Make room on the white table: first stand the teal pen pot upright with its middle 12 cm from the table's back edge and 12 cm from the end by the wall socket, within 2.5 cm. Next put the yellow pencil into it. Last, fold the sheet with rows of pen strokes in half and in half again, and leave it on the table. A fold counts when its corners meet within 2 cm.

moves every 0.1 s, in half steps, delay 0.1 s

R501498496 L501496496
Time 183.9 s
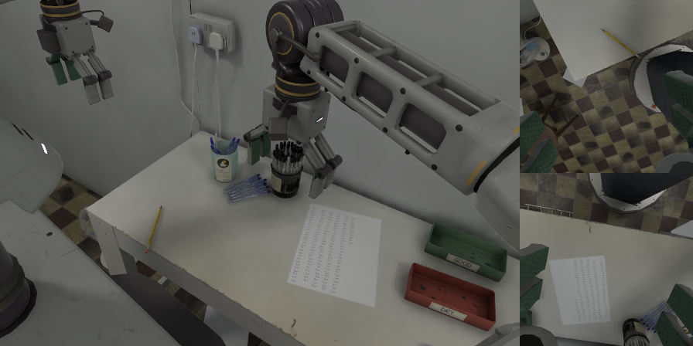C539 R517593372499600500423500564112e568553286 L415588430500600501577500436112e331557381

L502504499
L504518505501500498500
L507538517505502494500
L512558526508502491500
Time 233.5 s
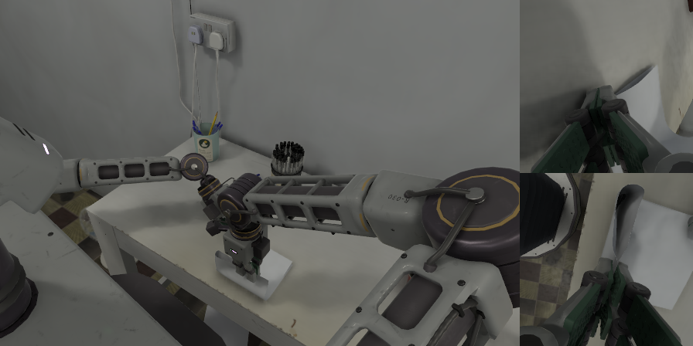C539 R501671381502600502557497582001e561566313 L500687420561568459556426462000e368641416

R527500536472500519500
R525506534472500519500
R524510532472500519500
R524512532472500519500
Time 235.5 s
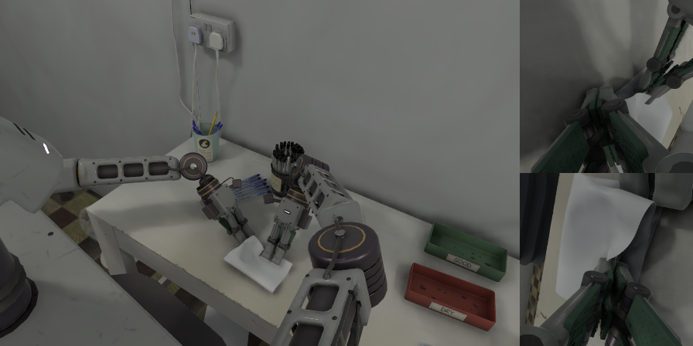C539 R517687403462574445542567561001e539611339 L499686420561568459556427462000e367640416

L449480517508500512500
L443472504511500516500
L442460482514500521500
L448450459516502525500
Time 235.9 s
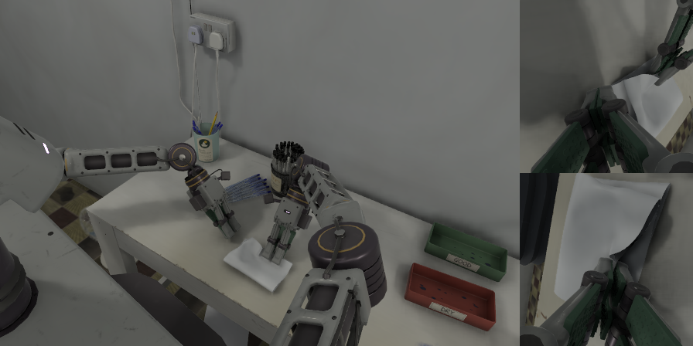C539 R517687403462574444542567561001e539611339 L488682423554576464562434458000e360633416

L463450446516502526500
L485456442519502528534
L515474445519502530500
L540488451519500530540
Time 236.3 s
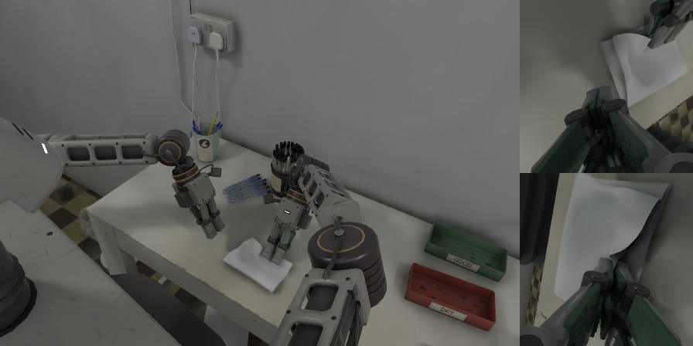C539 R517687403462574445542567561001e539611339 L480673413538589474573454450000e358626418

L553498455519500528540
L560502455518502526540e627524527
L562506457518502526540e633500525
L560508457520500525540e632478521
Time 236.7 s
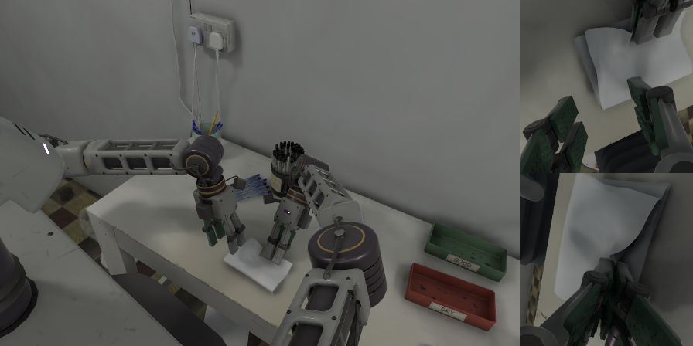C539 R517687403462574444542567561001e539611339 L490672403518597487580478445065e382632424

L549516462517500522537e610476511
L537526470511502516500e582488501
R499504496 L522540481507500508500
L511550486
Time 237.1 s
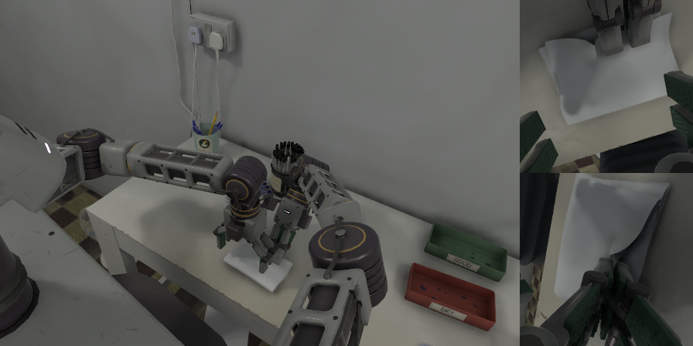C539 R517687403462574445541567561001e539611339 L501677396501600499582498443112e406629427

L503548491
L500544492
L500532494
L498524494
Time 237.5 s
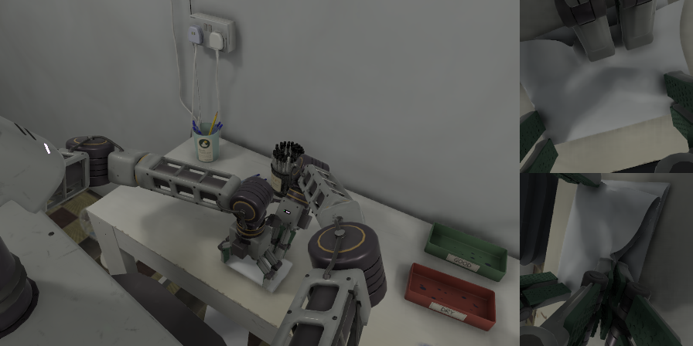C539 R517687403462574444542567561001e539611339 L503687394500600500582500443112e408632425

L499516496
L498516499
hold
R501504496
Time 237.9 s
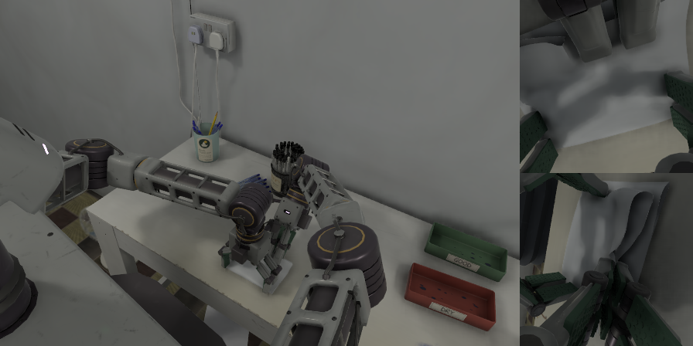C539 R517687403462574445542567561001e539611339 L503690393501600499582499443112e407634425

hold
hold
hold
hold
hold
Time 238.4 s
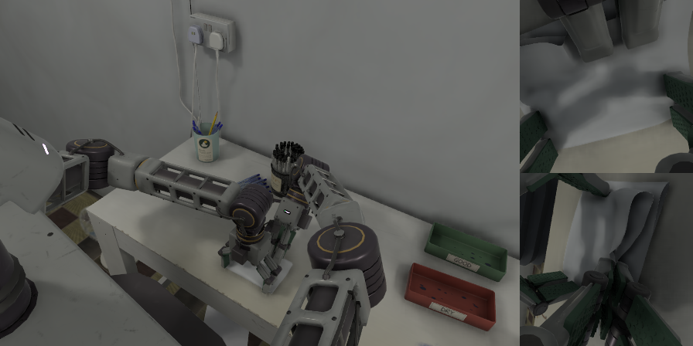C539 R517687403462574445542567561001e539611339 L503691393500600500582500443112e408634425

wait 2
R501502496501502498510
R501500498505502496514
R502496499507500494500
R505492503510500493500 L499506498
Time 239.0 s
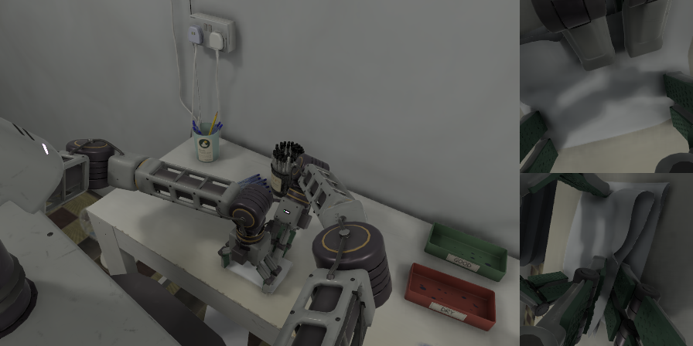C539 R517687403463576446543565562014e540610338 L503691393500600500582500443112e408634425

R508484506514500490500 L498496499
R511482509519500488500e522458491 L498484499
R514478512523500485500e525450486 L499472496
R522470510525500484500 L498464494500500500490
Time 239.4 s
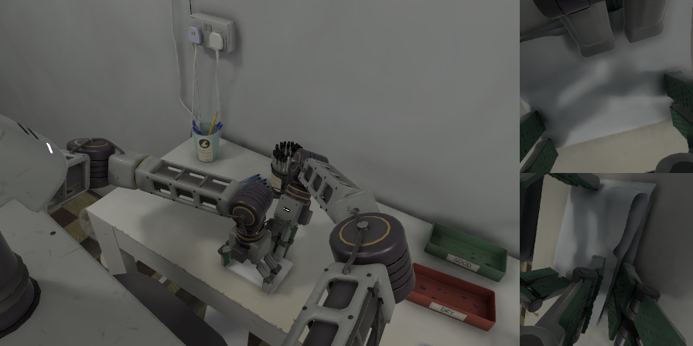C539 R519684406469584456548554569016e545603336 L503689393500600500582500443112e408633425

R531460499522500489500 L498466494500500500490
R542454487517500495500 L499474496500502500460
R546456472516502506500 L499488496500502500460
R544462460517502516510 L499502496500500500460
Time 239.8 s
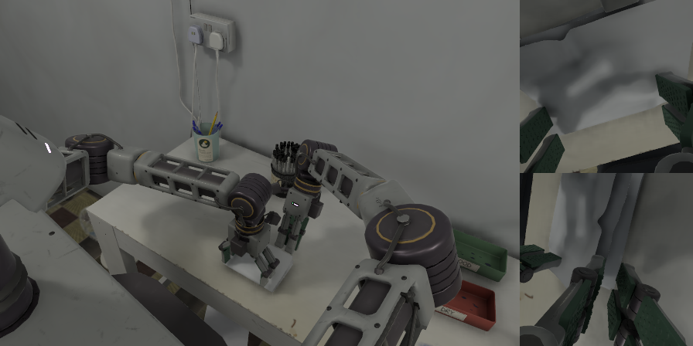C539 R526676406475592470551539576016e554592329 L502683393500600500582500443097e408631426

R542472452521500523500e568484421 L501514496500500500460
R537480449523500527540 L501518496500500500490
R533482450521500527540 L499516498500500500490
R532486453520500525540 L498516499501500502490
